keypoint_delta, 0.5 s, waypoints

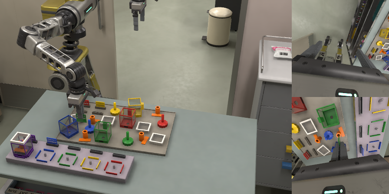R -271 987 1335, 0 100 1, -22 1 -97, 2. L -35 816 1877, 0 100 0, -25 0 -97, 110. Base. Camera 1123, 0 56 83, 100 0 0

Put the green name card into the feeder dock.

R480508422499501502497500494 L500500500500500500500500500 B500500500
